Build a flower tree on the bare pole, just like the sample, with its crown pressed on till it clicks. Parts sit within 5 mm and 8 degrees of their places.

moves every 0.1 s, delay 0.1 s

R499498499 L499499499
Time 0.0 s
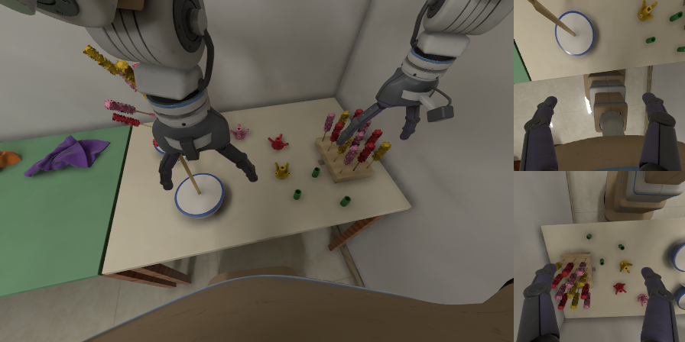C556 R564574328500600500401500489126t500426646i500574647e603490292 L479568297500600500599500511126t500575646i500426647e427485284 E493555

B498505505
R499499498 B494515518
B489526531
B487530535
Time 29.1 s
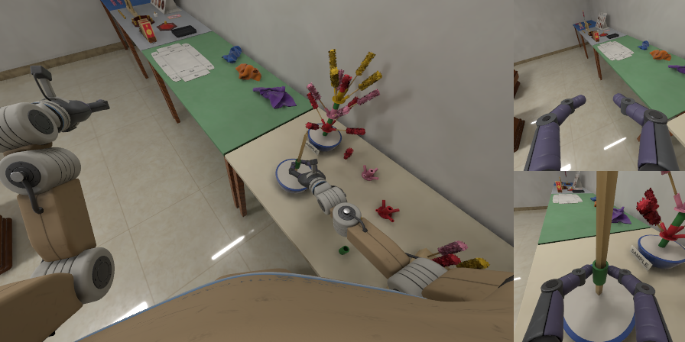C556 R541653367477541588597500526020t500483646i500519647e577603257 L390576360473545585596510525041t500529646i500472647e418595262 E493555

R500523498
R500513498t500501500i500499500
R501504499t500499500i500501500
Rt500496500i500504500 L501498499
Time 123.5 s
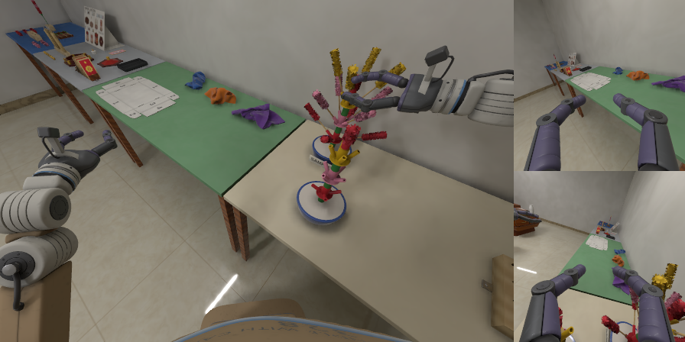C549 R553546361422516561557475578041t500471646i500528646e628560273 L399571348478513597597514520041t500529646i500472647e415604238 E494549

R470479520511517504500
R469478518510518504500
R468477517510518504500
R467477516509518504500
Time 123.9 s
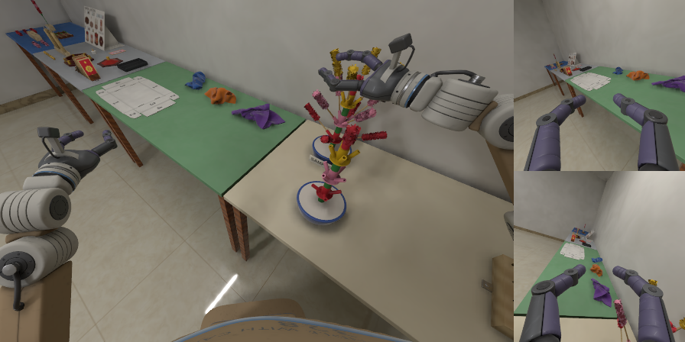C549 R542537370439501579575468558041t500471646i500528646e617569281 L399571348478513597597514520041t500529646i500472647e415604237 E494549

R468477514508518504500
R469478512507517503500e443519520
R473483509505514502500
R479487506504511502500
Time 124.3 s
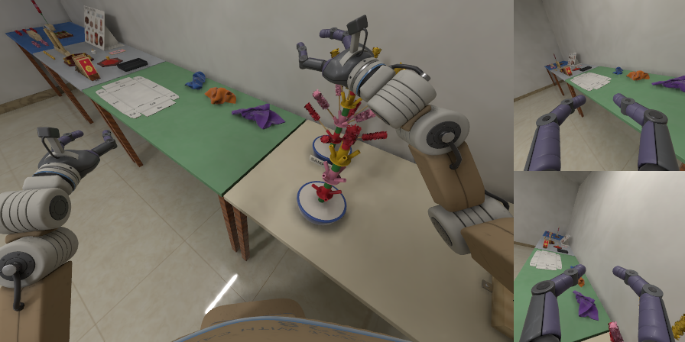C549 R530528377460489591588468535041t500471646i500528646e596578291 L399571348478513597597514520041t500529646i500472647e416604237 E494549

R488492503503507501500
hold
hold
hold
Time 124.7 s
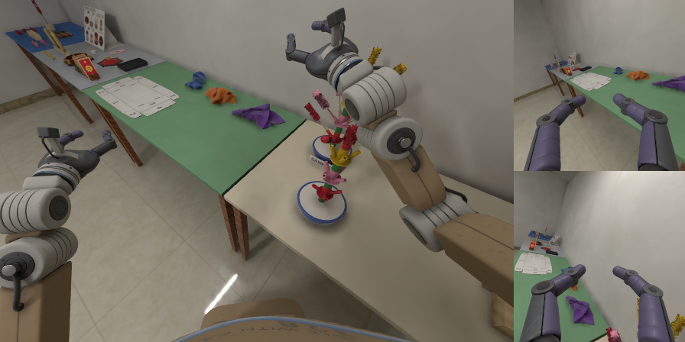C549 R526526379468486594591468526041t500471646i500528646e585580294 L399571348478513597597514520041t500529646i500472647e416604237 E494549

hold
B500500495
B501500487
B502500477
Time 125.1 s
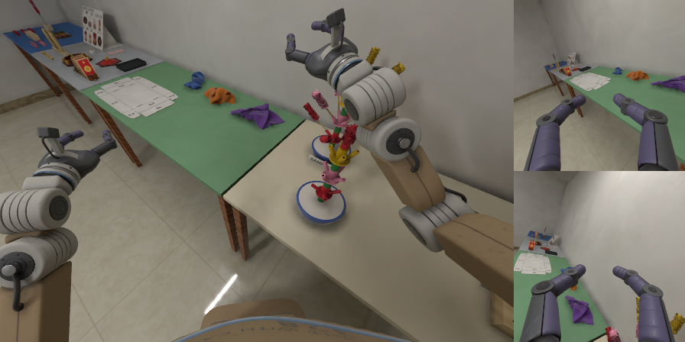C549 R526526379468486594591468526041t500471646i500528646e584580294 L399571348478513597597514520041t500529646i500472647e416604237 E494549

B503499468
B503499459
B504499451
L501498498 B505499444
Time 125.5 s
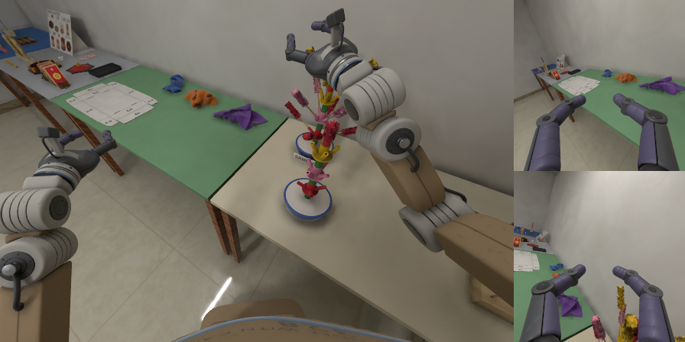C549 R526526379468486594591468526041t500471646i500528646e583580295 L399571348478513597597514520041t500529646i500472647e415604236 E494549

B505498435
B505498431
B506498424
B506498421
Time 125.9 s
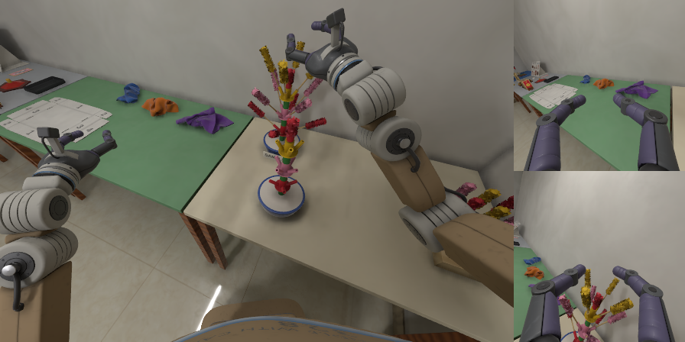C549 R526526379468486594591468526041t500471646i500528646e583580296 L399571348478513597597514520041t500529646i500472647e415604235 E494549

B506498419
B507498416
B507498418
B506498418
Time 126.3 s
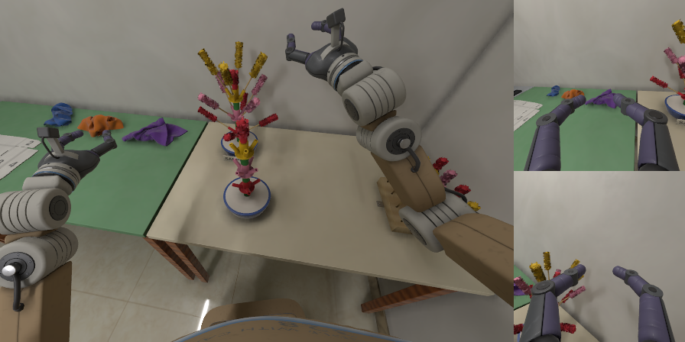C549 R526526379468486594591468526041t500471646i500528646e583580296 L399571348478513597597514520041t500529646i500472647e415604234 E494549

B506498418
B506498423
B506499428
B505499431
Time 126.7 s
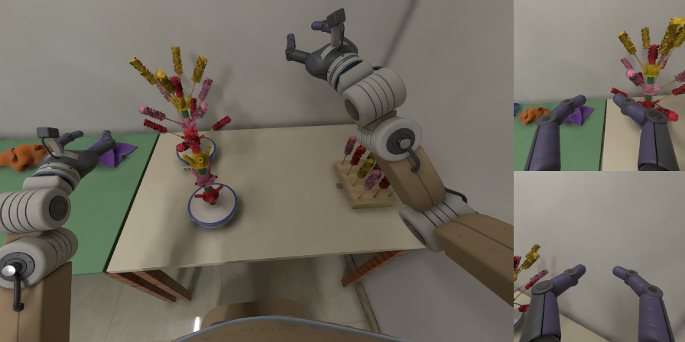C549 R526526379468486594591468526041t500471646i500528646e583580296 L399571348478513597597514520041t500529646i500472647e415604234 E494549

B504498438
B504498445
B504499453
R500499499 B503500461
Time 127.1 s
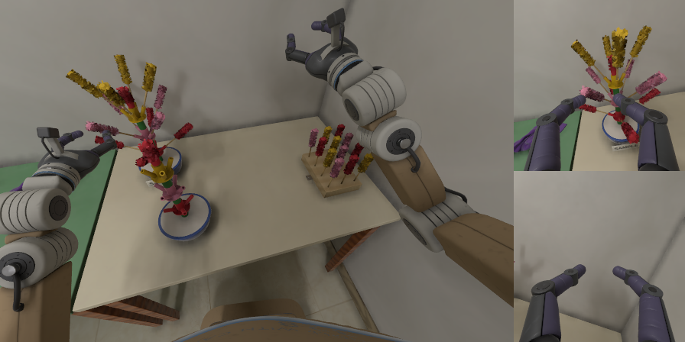C549 R526526379468486594591468526041t500471646i500528646e583580295 L399571348478513597597514520041t500529646i500472647e415604235 E494549

B502500471
B502499479
B501499488
hold
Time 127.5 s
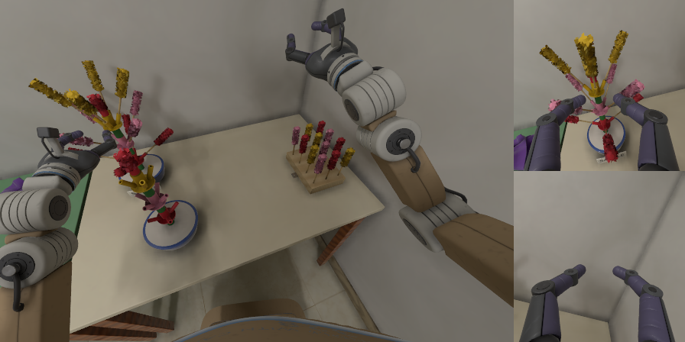C549 R526526379468486594591468526041t500471646i500528646e584580294 L399571348478513597597514520041t500529646i500472647e416604237 E494549

hold
hold
hold
hold
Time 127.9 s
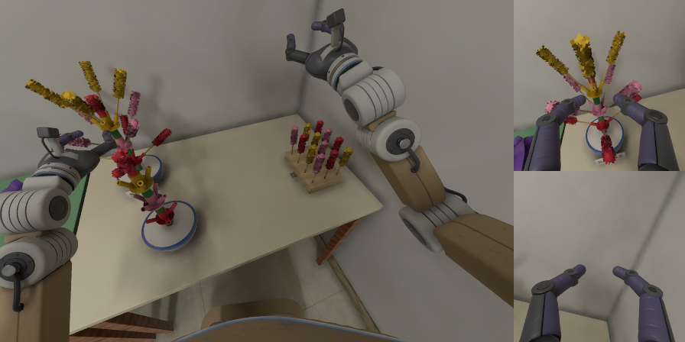C549 R526526379468486594591468526041t500471646i500528646e585580294 L399571348478513597597514520041t500529646i500472647e416604237 E494549

hold
R506505502497502501500
R512513506493505502500
R518519509490508503500
R522523511487509504500
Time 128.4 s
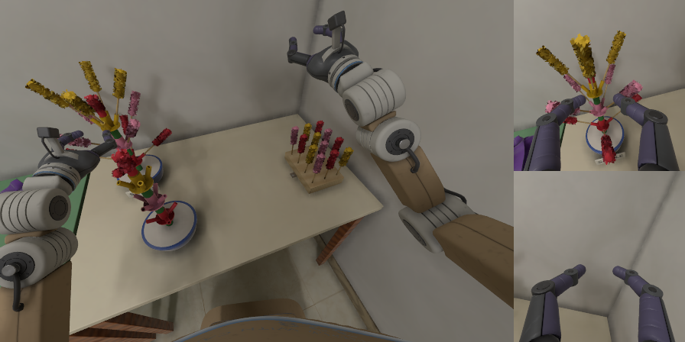C549 R528529380471490595592470525041t500471646i500528646e584580293 L399571348478513597597514520041t500529646i500472647e416604237 E494549

R524526512486510504500
R524527512486511504500
R523528510485511504500
R522527509485511505500
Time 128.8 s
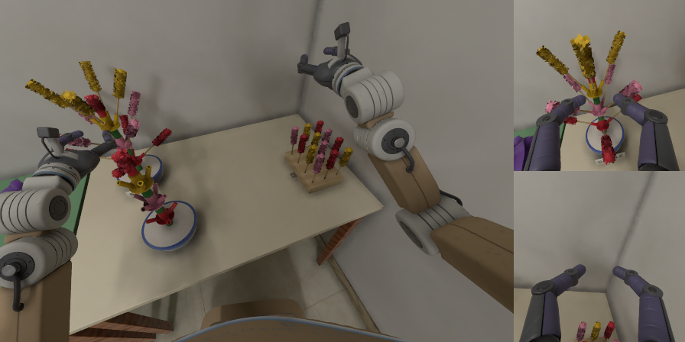C549 R538541386485507599597480516041t500471646i500528646e583581293 L399571348478513597597514520041t500529646i500472647e416604237 E494549

R522527507485511505500
R521527506485510504500
R521527504485510504500
R520526503485511505500
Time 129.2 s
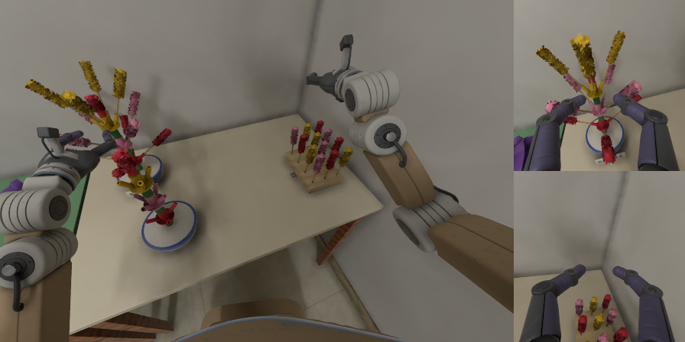C549 R548554389499529596599489505041t500471646i500528646e581581294 L399571348478513597597514520041t500529646i500472647e416604237 E494549

R519526501485511505500
R519527499485510504500
R518527498485510504500
R517527497485510505500
